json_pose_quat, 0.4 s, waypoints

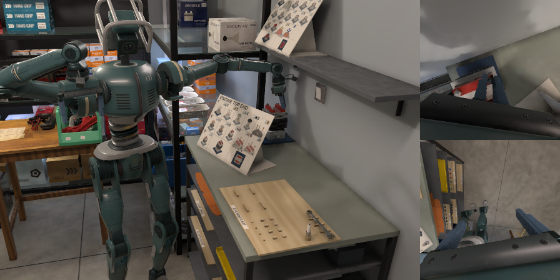R 360 -299 417, 0 0 -100, 0 -100 0, 110. L 183 829 202, 24 15 -96, 60 -80 2, 13. Base. Camera 1558 -638 842, -75 53 -40, 58 82 1
{"right": {"position": [0.360, -0.299, 0.417], "rotation": [0.001, -1.000, 0.000, 0.001], "gripper": 0.110}, "left": {"position": [0.183, 0.829, 0.202], "rotation": [0.034, -0.938, -0.314, -0.140], "gripper": 0.013}, "base": [0.000, 0.000, 0.000]}

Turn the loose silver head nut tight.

{"right": {"position": [0.360, -0.298, 0.418]}, "left": {"position": [0.183, 0.829, 0.201], "rotation": [0.038, -0.940, -0.309, -0.139], "gripper": 0.007}}
